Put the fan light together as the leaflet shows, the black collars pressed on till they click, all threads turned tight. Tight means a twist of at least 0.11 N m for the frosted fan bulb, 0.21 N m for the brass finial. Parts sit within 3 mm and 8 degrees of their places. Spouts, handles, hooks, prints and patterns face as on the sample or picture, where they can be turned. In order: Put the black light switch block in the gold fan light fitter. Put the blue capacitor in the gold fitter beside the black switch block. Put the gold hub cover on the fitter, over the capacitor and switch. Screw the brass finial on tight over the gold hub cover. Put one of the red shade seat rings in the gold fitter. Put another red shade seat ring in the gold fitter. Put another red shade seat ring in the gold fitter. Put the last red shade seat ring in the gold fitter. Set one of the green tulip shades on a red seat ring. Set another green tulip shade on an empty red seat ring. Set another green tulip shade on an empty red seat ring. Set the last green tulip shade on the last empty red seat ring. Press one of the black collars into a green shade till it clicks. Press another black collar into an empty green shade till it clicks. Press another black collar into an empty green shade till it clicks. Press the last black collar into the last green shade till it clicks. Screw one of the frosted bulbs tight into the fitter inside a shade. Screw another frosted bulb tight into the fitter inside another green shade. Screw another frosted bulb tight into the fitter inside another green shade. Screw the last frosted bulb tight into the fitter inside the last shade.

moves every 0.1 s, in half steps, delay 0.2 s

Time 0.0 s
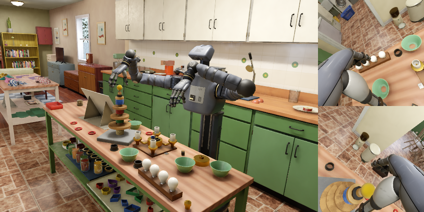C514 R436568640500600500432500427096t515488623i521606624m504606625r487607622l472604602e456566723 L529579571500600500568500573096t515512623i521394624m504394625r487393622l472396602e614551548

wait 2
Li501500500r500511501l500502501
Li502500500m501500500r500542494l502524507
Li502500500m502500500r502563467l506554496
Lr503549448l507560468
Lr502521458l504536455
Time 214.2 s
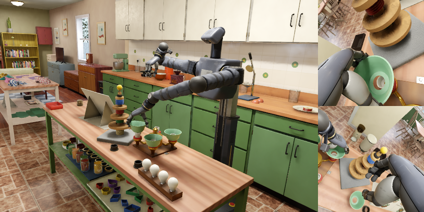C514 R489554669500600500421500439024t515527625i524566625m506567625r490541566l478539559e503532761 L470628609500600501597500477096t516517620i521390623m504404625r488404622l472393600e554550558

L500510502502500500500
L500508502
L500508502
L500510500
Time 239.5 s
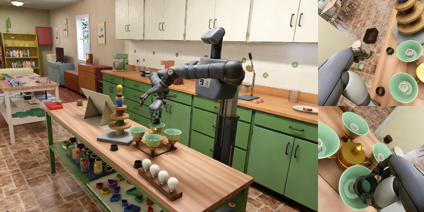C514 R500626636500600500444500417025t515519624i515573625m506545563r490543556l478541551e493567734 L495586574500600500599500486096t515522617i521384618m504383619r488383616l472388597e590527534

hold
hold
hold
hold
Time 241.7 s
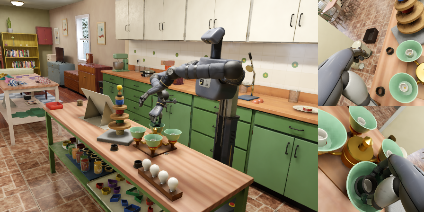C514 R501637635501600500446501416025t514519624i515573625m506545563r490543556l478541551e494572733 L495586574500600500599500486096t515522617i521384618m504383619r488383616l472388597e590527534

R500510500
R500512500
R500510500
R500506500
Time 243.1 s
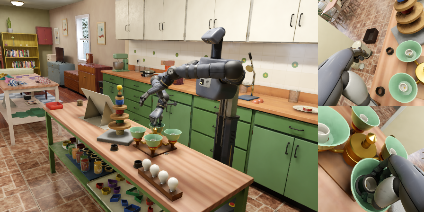C514 R501641635500600500446500416022t515522624i514574625m506545563r490543556l478541552e495574733 L496585575500600500599500486096t515522617i521384618m504383619r488383616l472388597e590527534

hold
hold
hold
R498520498
R498512498
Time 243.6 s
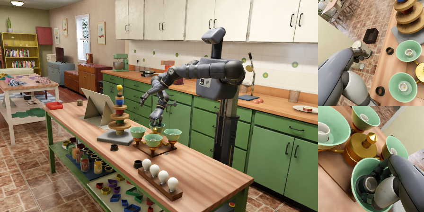C514 R501641635500600499446499416023t514521624i514572624m506545563r490543556l478541551e495574733 L496585575500600500599500486096t515522617i521384618m504383619r488383616l472388597e590527534

R498506498
R498502500 L496502498
R498500500
R498498498
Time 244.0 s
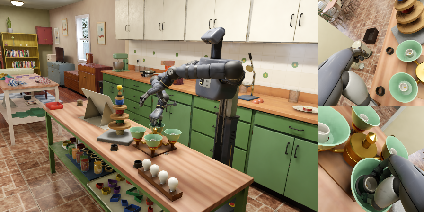C514 R501641635501600500446500416023t514521624i514573624m506545563r490543556l478541551e495574733 L496586574500600500599500486096t515522617i521384618m504383619r488383616l472388597e590527534

R498496498
hold
R498496498
L500500500
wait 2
Rt502527492i504472492
Rt500499500i500499500
R498496498t500499500i500502500
Rt500499500i500503500
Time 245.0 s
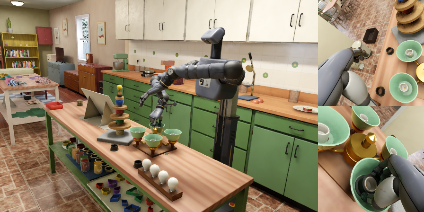C514 R501641635501600500446500416024t515520624i515573624m506545563r490543556l478541551e495574733 L495585574500600500599500486096t515522617i521384618m504383619r488383616l472388597e590527534

Rt500499499i500504500
Rt500499499
Ri500503500
R500498500t500499500i500503500
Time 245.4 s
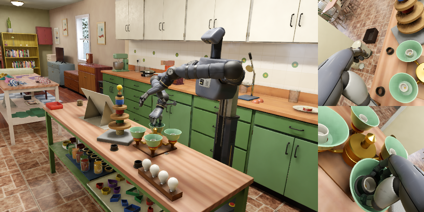C514 R501640635501600500446500416028t515517624i515576624m506545563r490543556l478541551e495574733 L495585574500600500599500486096t515522617i521384618m504383619r488383616l472388597e590527534

Ri500504500
Rt500498500
R500500500
hold
R500492500t500499501i500502501m500499511r500497510l500498508
R500482500t501505501i501496501m500499510
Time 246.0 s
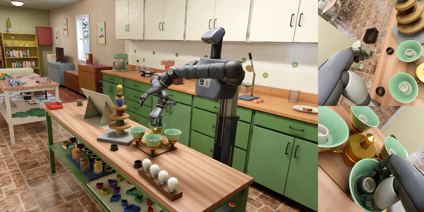C514 R501640635501600500446500416030t515516623i515578624m506545563r490543556l478541551e495573733 L495586574500600500599500486096t515522617i521384618m504383619r488383616l472388597e590527534

R500472500t501511500i501489500m500500505r500499505l500499504
R500464504t501516497i501483497m500500497r500501498l501501498
R491462516500504500500t501511498i501490498r500500498l501500498
R475468537500508500500t500497500i500503500m500500501l501500500
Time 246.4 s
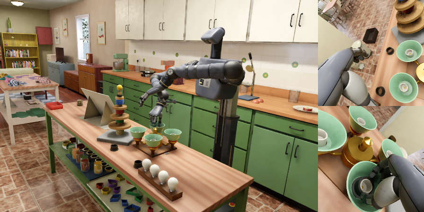C514 R501635635501600500446500416019t515523624i516571625m506544572r490540564l478539557e494572733 L495586574500600500599500486096t515522617i521384618m504383619r488383616l472388597e590527534

R460476558500512500500t499485502i499515502m500499503r500500502l500499502
R449482574500516500500t499482502i499517502m500500505r500500502l500500504
R443490584500518500500r500500502l500500502
R441496586500520500500r500500502l500500502
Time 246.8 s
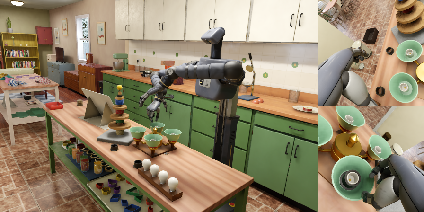C514 R494629644501600499440500420024t515520624i515575625m506543572r490540564l479539557e495566741 L495586574500600500599500486096t515522617i521384618m504383619r488383616l472388597e590527534

R441500586500520500500
R441504586502520500500e534470561
R441508586502520500500e534472555
R439510586500522500500e534476547
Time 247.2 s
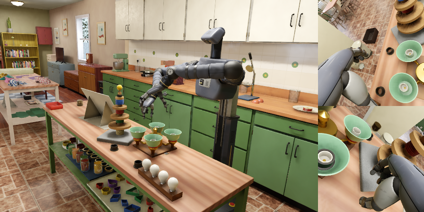C514 R482628663501600499429500429037t515511625i515582625m506543574r490540566l479539560e502561757 L495586574500600500599500486096t515522617i521384618m504383619r488383616l472388597e590527534

R441514586500522500500
R441516584500522500500
R441518584500522500500
R441520584500524502500
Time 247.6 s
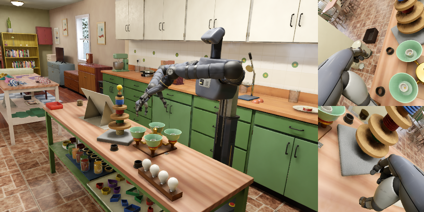C514 R469631681501600499419500441037t515511625i515582625m506543574r490540566l479539560e509555768 L495586574500600500599500486096t515522617i521384618m504383619r488383616l472388597e590527534

R443522584502524500500
R443522582502524500500
R441522582500524500500
R441524584500526500500
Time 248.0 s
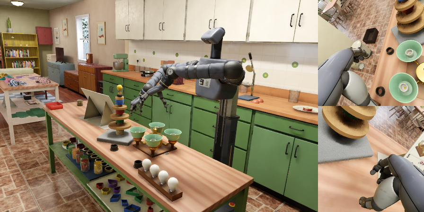C514 R457635699501600500410501456037t515511625i515582625m506543574r490540566l479539560e515553773 L495586574500600500599500486096t515522617i521384618m504383619r488383616l472388597e590527534

R441524584500526502500
R441522582500526502500
R441522582502526500500
R441522582502528500500
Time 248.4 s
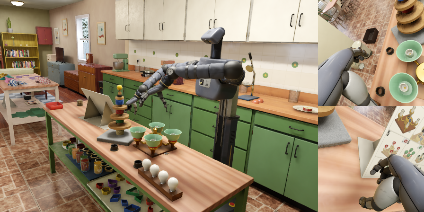C514 R444640717501600499403500474037t515511625i515582625m506543574r490540566l479539560e516553775 L495586574500600500599500486096t515522617i521384618m504383619r488383616l472388597e590527534

R441522582500528502500
R441522584500528502500e481506483
R443520584502530500500e479508479
R441516580502530500500
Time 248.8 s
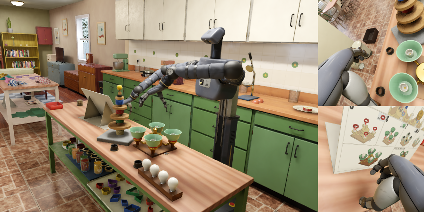C514 R431645735500600499400500494037t515511625i515582625m506543574r490540566l479539560e515555773 L495586574500600500599500486096t515522617i521384618m504383619r488383616l472388597e590527534

R449518574500526500500
R456516562500522502500
R468512547502518502500
R477508531502512502500
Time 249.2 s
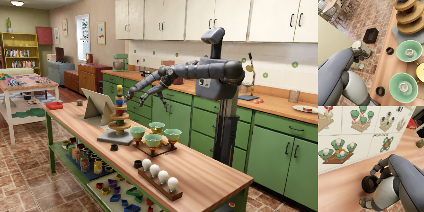C514 R420649751501600499401501514037t515511625i515582625m506543574r490540566l479539560e510558768 L495586574500600500599500486096t515522617i521384618m504383619r488383616l472388597e590527534

R487504519500508500500
R494502508
R498500502
hold
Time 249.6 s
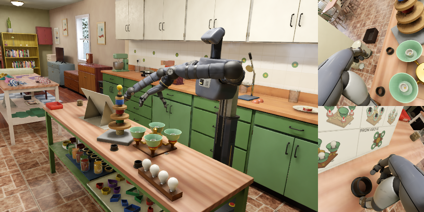C514 R415651757500600499403501523037t515511625i515582625m506543574r490540566l479539560e507561764 L495586574500600500599500486096t515522617i521384618m504383619r488383616l472388597e590527534

hold
R500508500
R500518500
R498526500
R498528502t500506500i500496500
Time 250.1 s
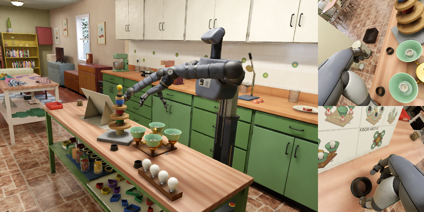C514 R415652757500600499403500523037t515511625i515582625m506543574r490540566l479539560e507562763 L495586574500600500599500486096t515522617i521384618m504383619r488383616l472388597e590527534

R498524502i500495500
R500518502t500506500i500495500
R500508500t500504500i500495500
R500502500t500504500i500495500
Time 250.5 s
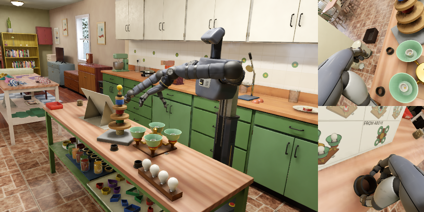C514 R415657758501600500403501523030t515516625i515578625m506543574r490540566l479539560e506565760 L495586574500600500599500486096t515522617i521384618m504383619r488383616l472388597e590527534

Rt500504500i500495500
R500502500t500502499i500497499
Rt501508498i501492498m500500498r500500498l500500498
Rt501513497i501487497m500500497r500500497l501500497
Rt501514498i502487498m500500497
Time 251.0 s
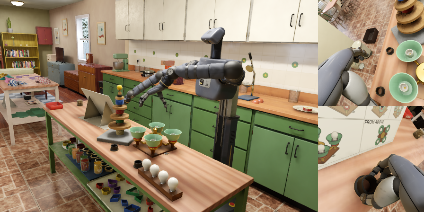C514 R415658758500600500403500523026t515518625i515574626m507543574r490540566l479539560e505566759 L495586574500600500599500486096t515522617i521384618m504383619r488383616l472388597e590527534

Rt501514498i502486498m500500497r500500497l501501497
Rm500500497r500500497
Rm500500497r500500497l500500498
R500498500m500500497r500500497l500500498
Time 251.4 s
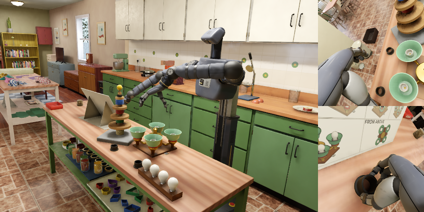C514 R415658758500600500403500523024t515519624i516573625m507544570r491540562l479540556e505566759 L495586574500600500599500486096t515522617i521384618m504383619r488383616l472388597e590527534

R502488498
R504476492500496500500m500500497r500501497l500501498
R511462474502490502500
R520454453500484500500m500500497r499501498l500501498
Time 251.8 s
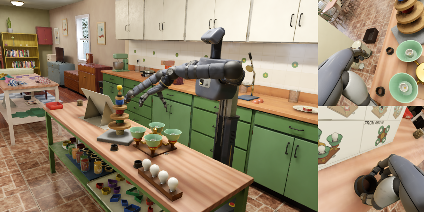C514 R415657758500600500403501522024t515519624i516573625m507544567r491540559l479540554e505566760 L495586574500600500599500486096t515522617i521384618m504383619r488383616l472388597e590527534

R531448435500480500500
R541444424500478500500
R547444422500478500500m500501499r500502499l500501499
R551444424500478498500
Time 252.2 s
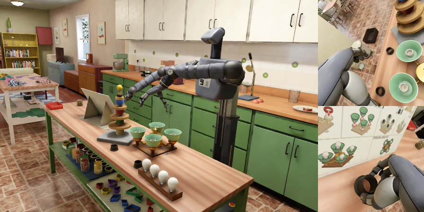C514 R420647747500600500401500510024t515519624i516573625m507544563r490541557l478541551e509559767 L495586574500600500599500486096t515522617i521384618m504383619r488383616l472388597e590527534

R553444426498480498500
R559446430498482500500
R565446435500482500500
R570446441500484498500
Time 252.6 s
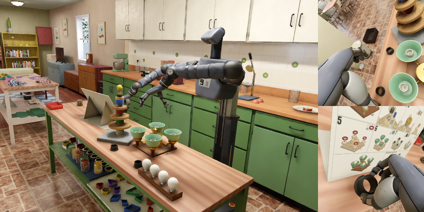C514 R431635731500600500400500495024t515519624i516573625m507545563r490543556l478542551e515553773 L495586574500600500599500486096t515522617i521384618m504383619r488383616l472388597e590527534

R574446447500486498500
R578446455498486498500
R587450465500488498500
R591452474500488498500
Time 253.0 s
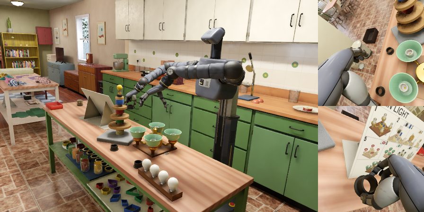C514 R446623719499600501401499484024t515519624i516573625m507545563r490543556l478542551e521549779 L495586574500600500599500486096t515522617i521384618m504383619r488383616l472388597e590527534

R593454484500490498500
R594456494498492498500
R588462501498494500500
R576472503500494498500e555486526
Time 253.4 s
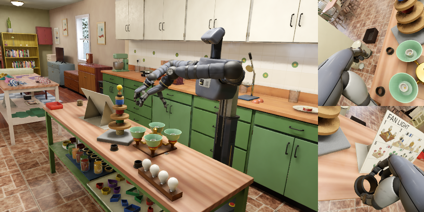C514 R466613714500600500403500476024t515519624i516573625m507545563r490543556l478542551e530544785 L495586574500600500599500486096t515522617i521384618m504383619r488383616l472388597e590527534

R556482504
R536488503
R518496501
hold
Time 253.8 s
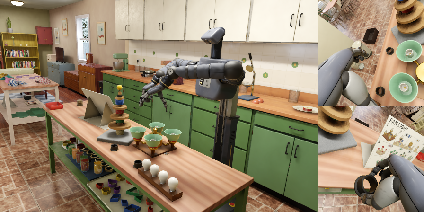C514 R480607714500600500404500473024t515519624i516573625m507545563r490543556l478542551e542540790 L495585574500600500599500486096t515522617i521384618m504383619r488383616l472388597e590527534

hold
hold
B500500503
B500500511
B500500523
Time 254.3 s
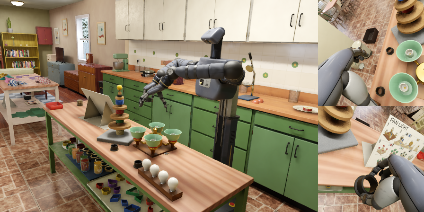C514 R481607714500600500404500473024t515519624i516573625m507545563r490543556l478542551e543540790 L495586574500600500599500486096t515522617i521384618m504383619r488383616l472388597e590527534

L502500498 B500500535
R500498496 L502500496 B500500546
L502500496 B500500556
B500500564
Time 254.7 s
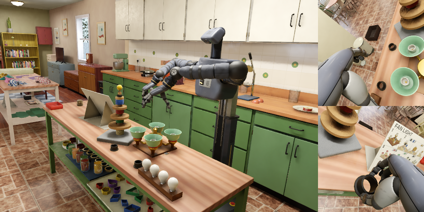C514 R479607707500600500405500467024t515519624i516573625m507545563r490543556l478542551e536540786 L501586568500600500600500492096t515522617i521384618m504383619r488383616l472388597e598527533

L502500498 B500500570
B500500575
R500500498 B500500578
R500500498500498502500 L502500500 B500500579
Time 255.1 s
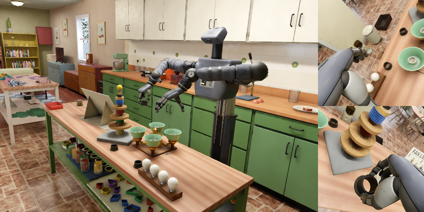C514 R474607682500600500413501451024t515519624i516573625m507545563r490543556l478542551e516540771 L521586550500600500600500510096t515522617i521384618m504383619r488383616l472388597e623527533

B500500579
R502500502500500500500 B500500577
B500500572
B500500565
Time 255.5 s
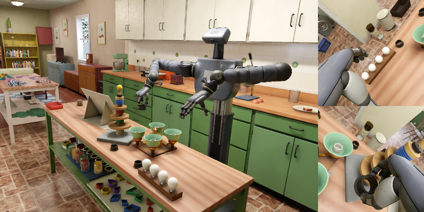C514 R474607650500600500427500431024t515519624i516573625m507545563r490543556l478542551e494540746 L552586532500600500594500533096t515522617i521384618m504383619r488383616l472388597e655527540

B500500558
L498498502 B500500549
B500500538
R498498502 B500500526
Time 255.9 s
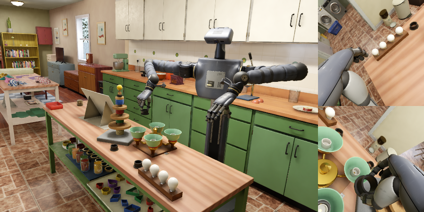C514 R481607624500600500442500418024t515519624i516573625m507545563r490543556l478542551e481540722 L580586524500600500586500551096t515522617i521384618m504383619r488383616l472388597e679527552

L498500502 B500500515
R498500504 L496500502
L496500500
Rt502514497
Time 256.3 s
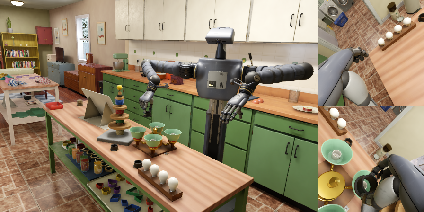C514 R485607613500600500450500414024t515519624i516573625m507545563r490543556l478542551e477540711 L592586522500600500581500558096t515522617i521384618m504383619r488383616l472388597e689527559

hold
hold
R494508498500504500500
R486518497500510500500
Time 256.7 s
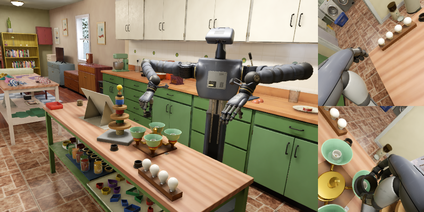C514 R485607614500600500450500414024t516520624i516573625m507545563r490543556l478542551e477540711 L592586522500600500581500558096t515522617i521384618m504383619r488383616l472388597e689527558

R474534491500516500500
R463548487500522500500
R455558486500526500500
R453560484500528500500
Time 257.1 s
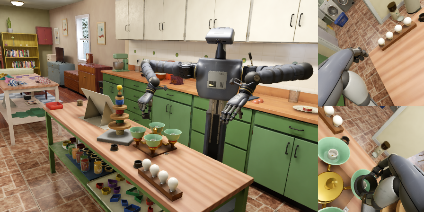C514 R482611613500600500444500417024t516520624i516573625m507545563r490543556l478542551e476541709 L592585522500600500581500558096t515522617i521384618m504383619r488383616l472388597e688527558

R459552488500522502500
R472540491500516502500
R482530495498510500500
R492524498498506500500
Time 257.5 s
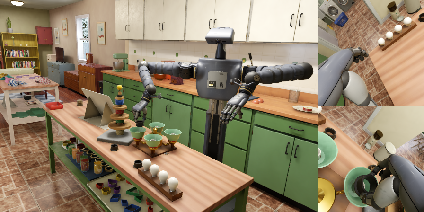C514 R473623610500600501430500429024t516520624i516573625m507545563r490543556l478542551e472544700 L592586522500600500581500558096t515522617i521384618m504383619r488383616l472388597e689527558

R498516500
hold
hold
hold
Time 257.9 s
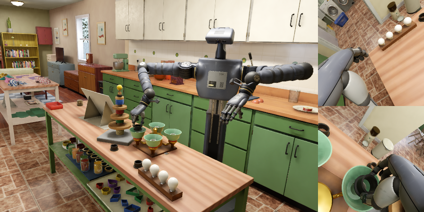C514 R470628609500600500426500433024t516520624i516573625m507545563r490543556l478542551e471545697 L592586522500600500581500558096t515522617i521384618m504383619r488383616l472388597e689527558

R500498500
hold
R500496500
hold
Rt500513498i501486497
R500500500
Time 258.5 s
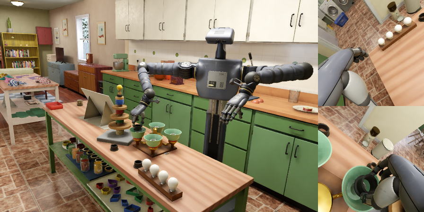C514 R470628609500600500426500432024t516520624i516573625m507545563r490543556l478542551e471545697 L592586522500600500581500558096t515522617i521384618m504383619r488383616l472388597e689527558

hold
hold
R500504500
R500508500
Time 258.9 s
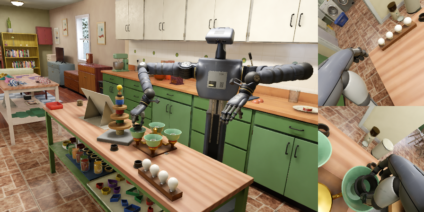C514 R470628609500600500426500432025t516519624i515573625m507545563r490543556l478542551e471545697 L592586522500600500581500558096t515522617i521384618m504383619r488383616l472388597e689527558

R500512500
R500512500
R500512500
R500510502
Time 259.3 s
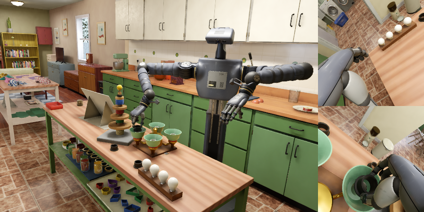C514 R470630609500600500426500432025t516519624i515573625m507545563r490543556l478542551e471546697 L592586522500600500581500558096t515522617i521384618m504383619r488383616l472388597e689527558

R500510502
R500510500
R500510500
R498512500
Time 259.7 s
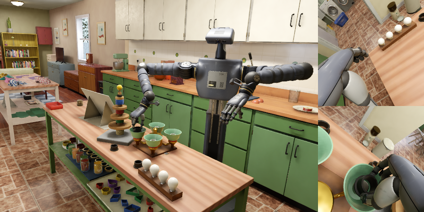C514 R470632609500600500426500432025t516519624i515573625m507545563r490543556l478542551e471546696 L592586522500600500581500558096t515522617i521384618m504383619r488383616l472388597e689527558

R500512500
R500510500
R500510500
R500510500
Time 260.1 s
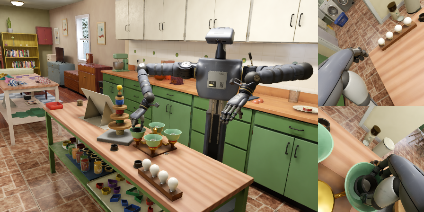C514 R470635609500600500426500433025t516519624i515573625m507545563r490543556l478542551e471547695 L592586522500600500581500558096t515522617i521384618m504383619r488383616l472388597e689527558

R502510500
R500510500
R500510502
R500510502
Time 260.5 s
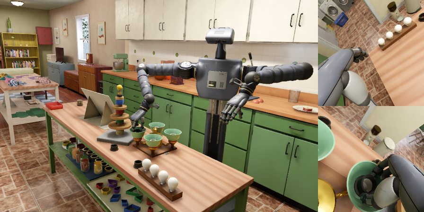C514 R470637609500600500426500432025t516519624i515573625m507545563r490543556l478542551e470548693 L592586522500600500581500558096t515522617i521384618m504383619r488383616l472388597e689527558

R500512500
R500510500
R500506500
Rt499514498
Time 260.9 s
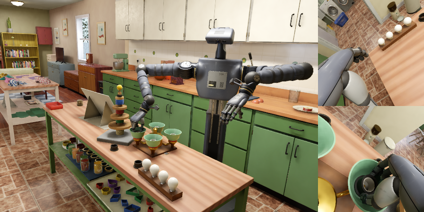C514 R470640609500600500426500433025t516519624i515573625m507545563r490543556l478542551e470548692 L592586522500600500581500558096t515522617i521384618m504383619r488383616l472388597e689527558

hold
hold
Rt501519496i502481496m500500501r500500501l500500501
R500502500t503535489i504467488m500500502l501499501
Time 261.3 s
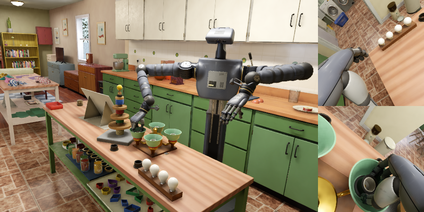C514 R470640609500600500426500432025t515519624i515573625m507545563r490543556l478542551e470549692 L592586522500600500581500558096t515522617i521384618m504383619r488383616l472388597e689527558

R500504500t506550477i508454476m500500501
R500508502i509454476
R500514502t506551476i510452475m500500499
R498520500i509450475r499500499l500501499
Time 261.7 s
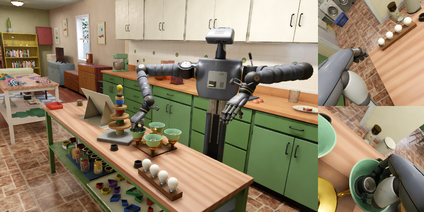C514 R470640609500600500426500432023t515521624i514573625m507545564r490543557l479541552e470549692 L592586522500600500581500558096t515522617i521384618m504383619r488383616l472388597e689527558

R496524498t505547478i509449474
R494528498t506548476i509449475
R494530498
R496530498
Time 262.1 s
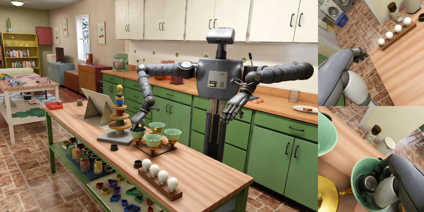C514 R470641609499600499426499433022t515523624i515575624m507545563r490542556l478542551e470549691 L593585523500600500581500558096t515522617i521384618m504383619r488383616l472388597e688527558

hold
hold
L494502494
R494526498
R494518498
